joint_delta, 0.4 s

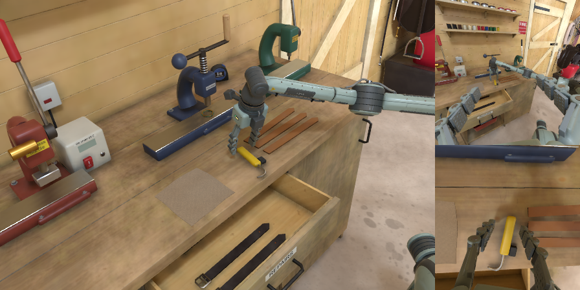R joints 87 24 -55 48 -133 107 71, 753 -315 925, 16 -25 -96, -84 -54 -1, 58. L joints 67 51 1 108 -59 83 7, 438 195 1271, 30 -94 -15, -92 -33 23, 116. Torso joints 290. Camera 759 574 1582, 6 -80 -59, -100 -2 -8

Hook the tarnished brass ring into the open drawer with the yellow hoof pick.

R470519506549512509525494
